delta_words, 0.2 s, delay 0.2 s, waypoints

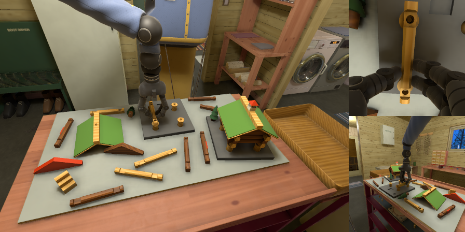R -67 529 624, 2 100 0, 97 -2 25, 13, tips 0 -19 176, 15 17 178, -15 17 178. Base. Camera 617, 3 65 76, 100 -5 0

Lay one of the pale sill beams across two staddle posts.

R right 0 open 2t500498500i500502500m500502500 B500501500
